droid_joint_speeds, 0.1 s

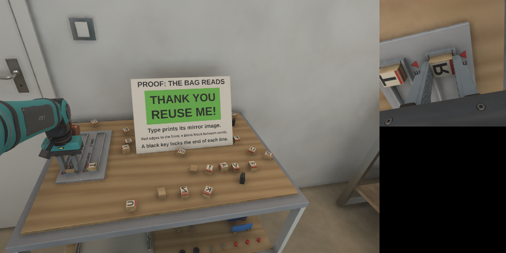R joints -11 5 111 0 64 5, 660 114 46, 0 0 -100, -10 99 0, 29. Camera 47 -225 631, 82 -11 -56, -9 -99 5

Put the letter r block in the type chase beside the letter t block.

[0.00, 0.00, 0.00, 0.01, -0.01, 0.00, 0.61]
